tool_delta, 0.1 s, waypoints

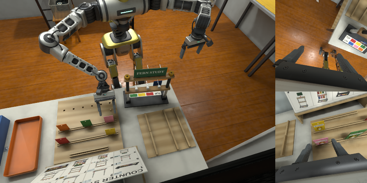R -145 800 401, 16 69 -70, -98 0 -22, 68. L 334 644 721, 0 100 0, -92 0 -39, 110. Base. Camera 898, 2 83 56, 100 -3 0

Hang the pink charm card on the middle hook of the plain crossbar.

R501500527500500500500 B500500500
